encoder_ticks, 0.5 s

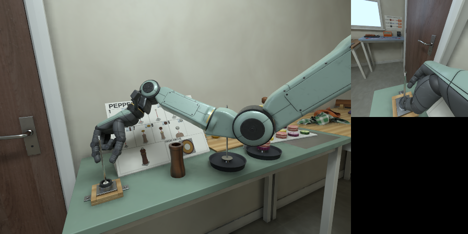R joints 3 45 69 34 -80 0, 813 121 115, -10 50 -86, 98 21 1, 17, tips 20 30 148, 21 80 150, 8 52 89, -13 48 80. Torso joints 589. Base. Camera 404 488 325, 40 -90 -19, -92 -39 -6
2084,2555,2833,2436,1132,2043,17,20,30,148,21,80,150,8,52,89,-13,48,80,589,0,0,2048

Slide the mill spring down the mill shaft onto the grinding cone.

2135,2548,3017,2390,1053,2275,12,20,35,148,20,77,149,8,53,90,-13,49,80,588,0,0,2048
